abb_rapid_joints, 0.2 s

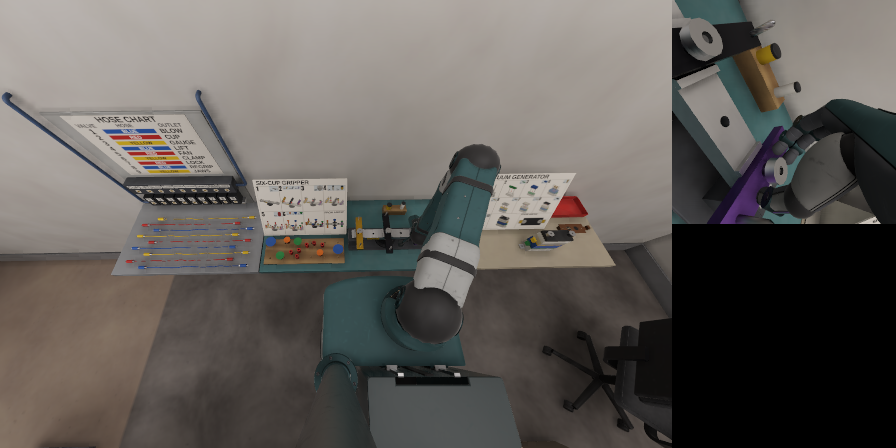R joints 25 74 113 -51 -37, 473 -206 92, 3 -42 -91, 100 6 0, 36, tips 14 21 124, 24 73 125, 7 72 126. Torso joints 964. Head 0 62. Camera 4 173 1037, 47 0 -88, 0 -100 0
MoveAbsJ [25.4,74.2,113.3,-51.0,-37.2], vmax, fine, tool0;
g_MoveTo 36.4;
Set_thumb [14.5,21.1,124.4];
Set_index [23.8,72.7,124.9];
Set_middle [6.8,72.3,125.5];
Set_torso [964.5];
Set_head [0.0,62.0];

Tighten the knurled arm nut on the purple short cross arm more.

MoveAbsJ [25.6,74.2,113.5,-51.1,-37.3], vmax, fine, tool0;
g_MoveTo 27.0;
Set_thumb [15.5,25.5,124.3];
Set_index [23.8,68.8,125.9];
Set_middle [6.7,66.6,125.5];
